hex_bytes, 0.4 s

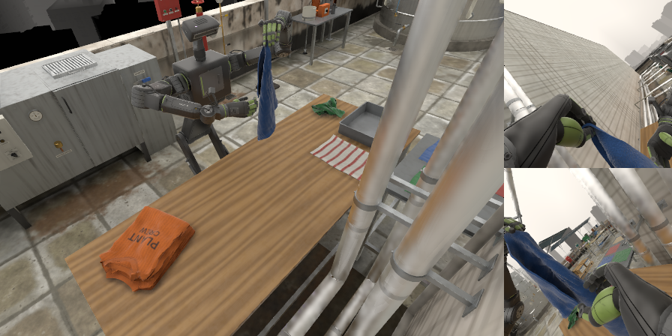R -35 657 1171, 47 13 87, 88 -8 -46, 30, tips 16 26 124, 21 70 125, 4 71 125, -13 72 122, -28 74 109. L 49 433 1234, -18 63 -76, 33 76 55, 0, tips 15 -41 125, 22 -53 126, 2 -46 125, -12 -46 121, -28 -49 109. Base. Camera 1113, -3 68 73, 100 4 0

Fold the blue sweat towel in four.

8437CF9916C97EA82CB698008187F48007FE7FC7F48047FD8007DF8007FF7E6800800800800800800800FF4800800800800800800800800800800800800800800800800800800
